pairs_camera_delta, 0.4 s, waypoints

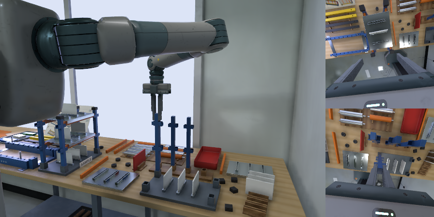R -27 45 1065, 1 99 16, 93 5 -36, 17. L -595 -158 1150, 1 99 16, 94 5 -35, 128. Base. Camera 1342, 0 -99 -17

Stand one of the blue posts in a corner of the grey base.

R: position x=+1 y=+12 z=+2 rotation rx=-0.1 ry=-0.5 rz=-0.1 grip=-17 | L: position x=+0 y=+0 z=+0 rotation rx=-0.1 ry=+0.0 rz=+0.0 | base forward=+0 left=+0 turn_left=+0.0
